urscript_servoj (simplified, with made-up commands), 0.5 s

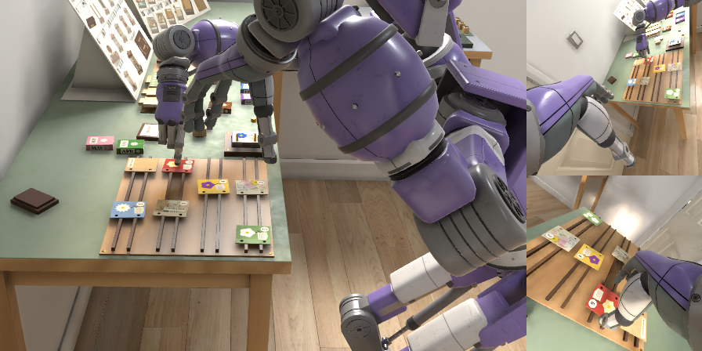R joints 100 45 -59 86 104 -80 -56, 542 -151 45, 0 2 -100, -2 100 2, 41, tips 15 8 124, 15 85 126, 6 44 74, -10 40 66. L joints 139 77 -58 97 116 -100 -15, 421 340 323, 0 -1 -100, -67 75 0, 96, tips 15 12 123, 21 -106 124, 4 -106 125, -13 -107 122. Torso joints 307. Base. Camera 417 1060 676, -4 -87 -49, -100 2 4
right: servoj([1.7477, 0.7896, -1.0227, 1.5034, 1.8123, -1.4018, -0.9757])
right: rq_move(145)
right: set_thumb([0.015, 0.008, 0.124])
right: set_index([0.015, 0.085, 0.126])
right: set_middle([0.006, 0.044, 0.074])
right: set_ring([-0.010, 0.040, 0.066])
left: servoj([2.4269, 1.3454, -1.0112, 1.6962, 2.0217, -1.7480, -0.2636])
left: rq_move(0)
left: set_thumb([0.015, 0.012, 0.123])
left: set_index([0.021, -0.106, 0.124])
left: set_middle([0.004, -0.106, 0.125])
left: set_ring([-0.013, -0.107, 0.122])
set_torso([0.307])
set_base([0.000, 0.000, 0.0000])

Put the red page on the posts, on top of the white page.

right: servoj([1.7269, 0.7915, -1.0526, 1.4954, 1.8076, -1.3590, -1.0044])
right: rq_move(146)
left: servoj([2.4252, 1.3468, -1.0118, 1.6973, 2.0221, -1.7464, -0.2641])
set_base([0.000, 0.000, 0.0001])
